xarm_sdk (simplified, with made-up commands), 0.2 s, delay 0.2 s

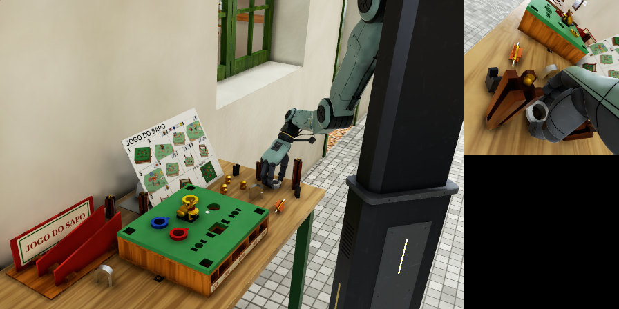R 502 77 23, 0 0 -100, -46 89 -1, 43, tips 19 24 149, 30 86 150, 8 85 150, -14 50 70. Base. Camera -943 705 857, 87 -27 -42, -28 -96 4
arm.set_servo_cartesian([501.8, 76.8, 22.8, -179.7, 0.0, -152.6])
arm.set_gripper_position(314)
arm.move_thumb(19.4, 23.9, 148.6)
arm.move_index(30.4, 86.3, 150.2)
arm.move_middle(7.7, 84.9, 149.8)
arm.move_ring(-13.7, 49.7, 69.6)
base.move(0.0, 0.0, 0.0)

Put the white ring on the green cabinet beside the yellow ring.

arm.set_servo_cartesian([501.9, 75.9, 26.9, -179.6, 0.0, -152.6])
arm.set_gripper_position(203)
arm.move_thumb(21.4, 50.1, 142.5)
arm.move_index(28.8, 71.9, 147.2)
arm.move_middle(7.2, 72.8, 146.4)
arm.move_ring(-13.8, 52.2, 67.5)
